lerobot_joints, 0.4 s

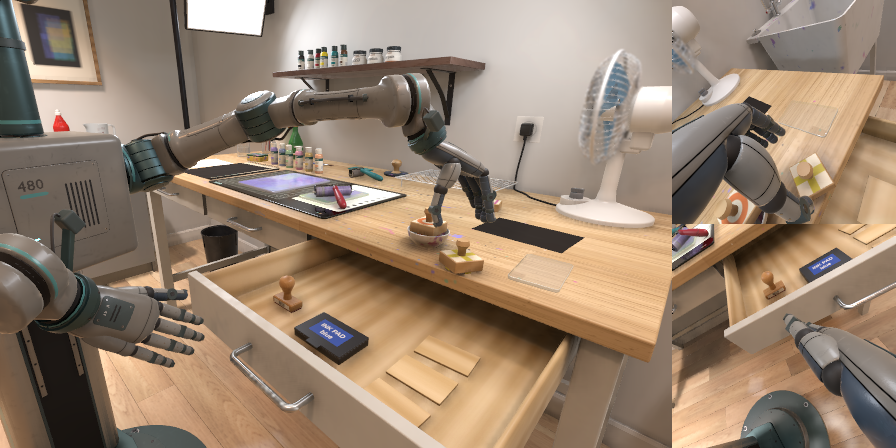R joints 119 61 54 125 124 57 -173, 337 -37 78, -73 39 -55, 66 61 -44, 26, tips 56 104 74, 27 140 92, 5 150 97, -18 141 93, -40 120 81. L joints 118 30 59 51 -66 -77 86, 752 305 205, 12 -15 -98, -75 -66 1, 81, tips 15 1 122, 21 -96 121, 4 -95 123, -12 -96 120, -28 -97 101. Torso joints 579. Camera 828 -315 383, -44 84 -31, 89 46 1
{"right_j1.pos": 118.6, "right_j2.pos": 61.4, "right_j3.pos": 54.3, "right_j4.pos": 125.2, "right_j5.pos": 123.7, "right_j6.pos": 56.8, "right_j7.pos": -172.7, "right_grip.pos": 28, "right_thumb_x.pos": 55.8, "right_thumb_y.pos": 103.9, "right_thumb_z.pos": 74.1, "right_index_x.pos": 27.1, "right_index_y.pos": 140.1, "right_index_z.pos": 92.5, "right_middle_x.pos": 4.7, "right_middle_y.pos": 149.7, "right_middle_z.pos": 97.0, "right_ring_x.pos": -17.8, "right_ring_y.pos": 141.4, "right_ring_z.pos": 92.7, "right_little_x.pos": -39.9, "right_little_y.pos": 120.3, "right_little_z.pos": 81.2, "left_j1.pos": 118.1, "left_j2.pos": 30.5, "left_j3.pos": 58.5, "left_j4.pos": 50.5, "left_j5.pos": -66.2, "left_j6.pos": -77.0, "left_j7.pos": 86.1, "left_grip.pos": 87, "left_thumb_x.pos": 15.2, "left_thumb_y.pos": 0.9, "left_thumb_z.pos": 122.2, "left_index_x.pos": 21.2, "left_index_y.pos": -95.5, "left_index_z.pos": 121.4, "left_middle_x.pos": 4.1, "left_middle_y.pos": -94.9, "left_middle_z.pos": 122.9, "left_ring_x.pos": -12.4, "left_ring_y.pos": -95.9, "left_ring_z.pos": 119.6, "left_little_x.pos": -28.0, "left_little_y.pos": -96.7, "left_little_z.pos": 100.8, "t1.pos": 579.2}

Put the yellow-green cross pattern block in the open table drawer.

{"right_j1.pos": 118.6, "right_j2.pos": 61.4, "right_j3.pos": 54.2, "right_j4.pos": 125.2, "right_j5.pos": 123.7, "right_j6.pos": 56.8, "right_j7.pos": -172.6, "right_grip.pos": 28, "right_thumb_x.pos": 56.7, "right_thumb_y.pos": 104.0, "right_thumb_z.pos": 74.4, "right_index_x.pos": 27.2, "right_index_y.pos": 140.4, "right_index_z.pos": 92.5, "right_middle_x.pos": 4.7, "right_middle_y.pos": 149.7, "right_middle_z.pos": 97.0, "right_ring_x.pos": -17.6, "right_ring_y.pos": 141.5, "right_ring_z.pos": 92.5, "right_little_x.pos": -40.0, "right_little_y.pos": 120.4, "right_little_z.pos": 81.1, "left_j1.pos": 115.8, "left_j2.pos": 30.4, "left_j3.pos": 55.0, "left_j4.pos": 54.1, "left_j5.pos": -69.3, "left_j6.pos": -71.4, "left_j7.pos": 89.3, "left_grip.pos": 77, "left_thumb_x.pos": 15.3, "left_thumb_y.pos": -4.5, "left_thumb_z.pos": 122.2, "left_index_x.pos": 21.2, "left_index_y.pos": -93.7, "left_index_z.pos": 122.1, "left_middle_x.pos": 4.1, "left_middle_y.pos": -87.4, "left_middle_z.pos": 122.9, "left_ring_x.pos": -12.4, "left_ring_y.pos": -89.9, "left_ring_z.pos": 119.6, "left_little_x.pos": -28.1, "left_little_y.pos": -96.8, "left_little_z.pos": 100.8, "t1.pos": 579.2}
